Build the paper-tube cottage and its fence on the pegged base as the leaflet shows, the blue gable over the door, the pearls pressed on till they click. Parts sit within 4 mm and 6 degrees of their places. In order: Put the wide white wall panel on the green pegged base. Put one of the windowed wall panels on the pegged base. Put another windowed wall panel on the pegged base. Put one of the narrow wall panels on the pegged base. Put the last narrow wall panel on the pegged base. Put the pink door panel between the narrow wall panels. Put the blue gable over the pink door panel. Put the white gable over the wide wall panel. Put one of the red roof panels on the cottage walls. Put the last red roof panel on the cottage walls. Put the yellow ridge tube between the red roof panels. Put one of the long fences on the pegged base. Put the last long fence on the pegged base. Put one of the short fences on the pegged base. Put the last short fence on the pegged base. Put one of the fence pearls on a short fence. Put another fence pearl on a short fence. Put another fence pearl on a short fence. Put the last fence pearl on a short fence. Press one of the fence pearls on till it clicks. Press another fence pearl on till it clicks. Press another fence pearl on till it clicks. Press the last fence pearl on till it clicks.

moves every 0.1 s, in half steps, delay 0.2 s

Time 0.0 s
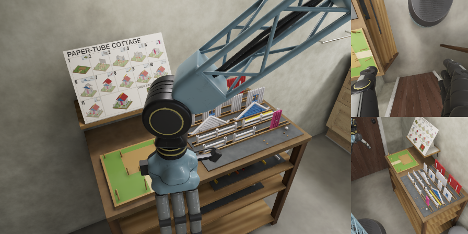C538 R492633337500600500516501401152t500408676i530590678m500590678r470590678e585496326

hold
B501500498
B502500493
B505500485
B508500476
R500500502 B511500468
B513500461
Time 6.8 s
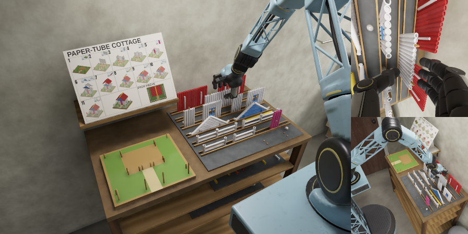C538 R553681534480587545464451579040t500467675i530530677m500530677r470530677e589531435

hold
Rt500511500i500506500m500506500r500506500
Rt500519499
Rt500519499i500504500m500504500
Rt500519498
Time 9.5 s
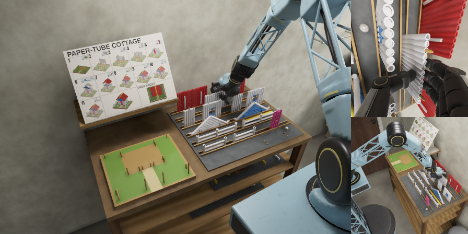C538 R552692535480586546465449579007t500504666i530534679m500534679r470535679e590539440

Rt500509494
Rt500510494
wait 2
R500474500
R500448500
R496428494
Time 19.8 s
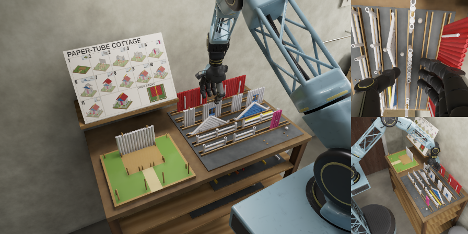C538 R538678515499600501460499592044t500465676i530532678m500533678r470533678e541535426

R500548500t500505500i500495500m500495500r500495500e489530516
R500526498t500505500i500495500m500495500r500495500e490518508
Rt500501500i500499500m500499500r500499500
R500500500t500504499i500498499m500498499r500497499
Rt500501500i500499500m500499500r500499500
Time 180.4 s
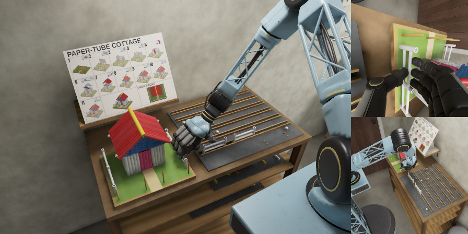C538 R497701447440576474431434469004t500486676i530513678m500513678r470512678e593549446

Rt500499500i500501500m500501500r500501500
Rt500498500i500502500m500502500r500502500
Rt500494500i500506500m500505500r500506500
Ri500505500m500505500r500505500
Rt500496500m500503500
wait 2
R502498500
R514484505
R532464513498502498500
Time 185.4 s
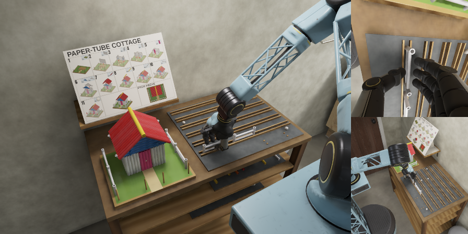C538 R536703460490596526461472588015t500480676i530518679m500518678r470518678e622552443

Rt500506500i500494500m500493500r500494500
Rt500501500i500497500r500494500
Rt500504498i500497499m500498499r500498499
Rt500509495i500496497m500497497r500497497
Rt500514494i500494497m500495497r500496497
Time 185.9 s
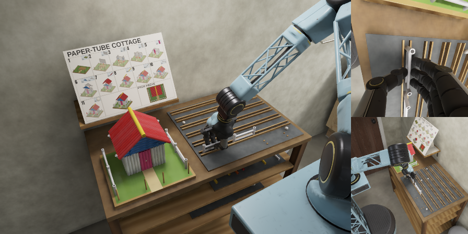C538 R536703460490596526461472588005t500484677i530512679m500512680r470512679e622552443

Rr500495497
R500486500r500494498
R500462500m500494497
R494442492i500493497e497446470
R483434479e491444468
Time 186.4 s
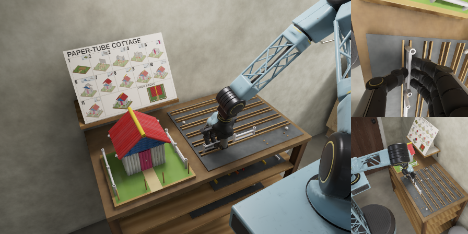C538 R536701461490596526461472588003t500485676i530512678m500512678r470512678e622551443

R468444457e477454477
R450458436e458468491
R437470420e444482502
R431474416e434488506
R429476416498500498500e428492509
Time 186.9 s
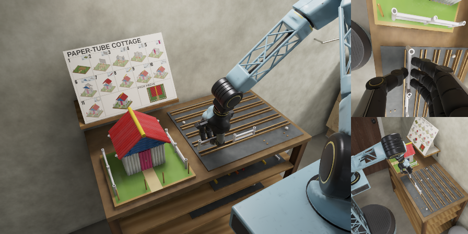C538 R528688450490596526462472588003t500485676i530511678m500512678r470512678e617539437

R423478421e420496511
R415482427e414502511
R412486433e408506511
R408490439e404512511
R404492443e402516509
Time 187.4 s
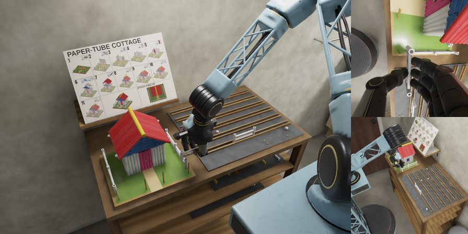C538 R508682431490596526461473588003t500485676i530511678m500512678r470512678e598537439

R400494448e402522507
R398496452498500502500e402524503
R396496454e402524499
R398496454e404524493
R398496452e404526489
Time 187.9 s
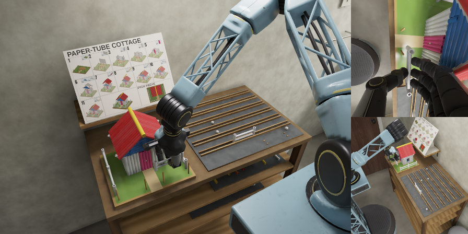C538 R483680417490596525462473588003t500485676i530511678m500512678r470512678e573542441

R398496454e405526485
R402496455i500495498m500495498e411526483
R410498459e419526481
R431506468e437524486
R459520481e456526494
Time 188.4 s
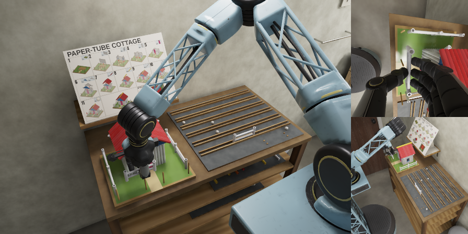C538 R459680406490596525462473588003t500485676i530511678m500512678r470512678e549548438

R484524493
hold
R500502498
hold
R500500500
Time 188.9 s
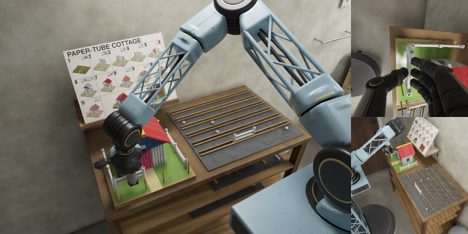C538 R449683402489596525462473588003t500485676i530512678m500512678r470512678e538553437

R500500500498500500500
R500498500494500498500
R500498498492500496500
R498498500492500496500
R500500500492500496500
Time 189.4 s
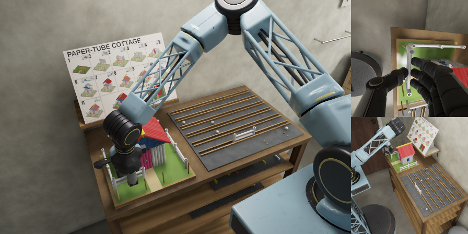C538 R449683401490597522461476589003t500485676i530512678m500512678r470512678e539554437

R500502500492500496500
R500506498494500496500
R500510498
R500512500
R502512500
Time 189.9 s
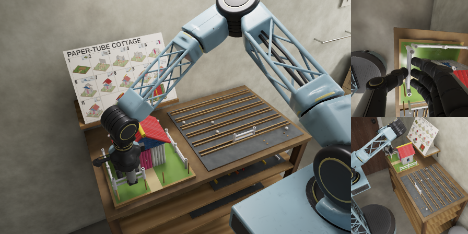C538 R449684401493598516461483590003t500485676i530512678m500512678r470512678e540556439

R500512500
R500512500e498514506
R500512500
R502512500
R500512500
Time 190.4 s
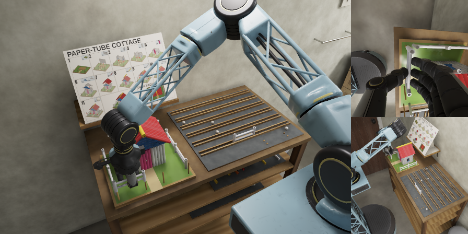C538 R449687401494598516461483590003t500485676i530512678m500512678r470512678e539558439

R500512500
R500512500
R500512500
R500512500
R502512500
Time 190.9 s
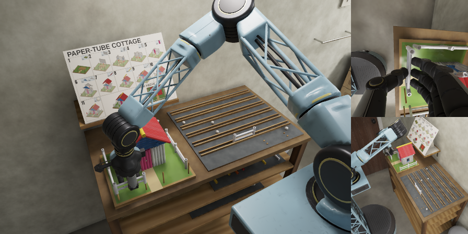C538 R449690401493598516461483590003t500485676i530512678m500512678r470512678e538560440

R502512500
R500512500
R500510500
R500510498
R500512498
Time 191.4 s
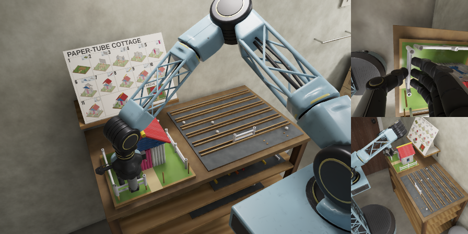C538 R449693401493598516461483590003t500485676i530512678m500512678r470512678e537562440

R500512500
R500512500e498514504
R500512500
R500512500
R500512500
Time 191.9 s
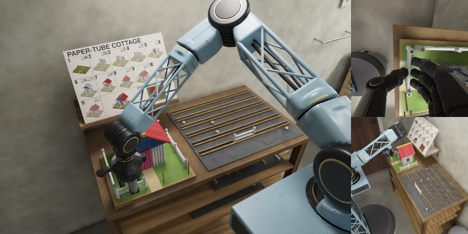C538 R449696401493598516461482590003t500485676i530512678m500512678r470512678e536564440

R500512500
R500512500
R500510500
R500510500
hold
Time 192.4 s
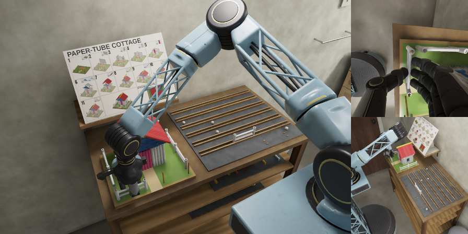C538 R449699401493598516461483590003t500485676i530512678m500512678r470512678e535566441

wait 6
Rt500506497i500497499m500498499r500497499
Rt500501500i500499500m500499500r500499500
Rt500499500i500501500m500501500r500501500
hold
Rt500499500i500501500m500501500r500501500
Ri500502500m500502500r500502500
Rt500495500i500505500m500505500r500505500
Rt500494499i500506500m500506500r500506500
Rm500504500
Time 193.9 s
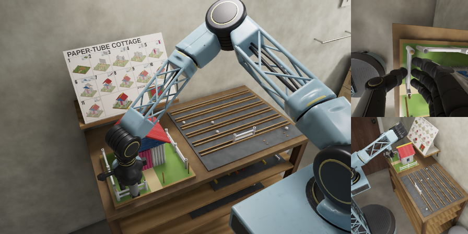C538 R449700401493598516461482590007t500483676i530514678m500514678r470514678e534567441

Rt500498500
Rm500501500
hold
R502484496
R506460490e514474498
R518440491e528462499
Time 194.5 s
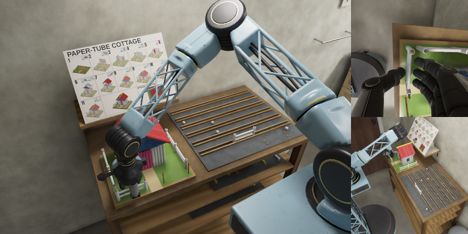C538 R449700401493598516461482590018t500478676i530519678m500519678r470519678e534567441

R534438499
R557452514
R579472531502500500500e574456511
R594486545e589466517
R600494548502500500500e595468517
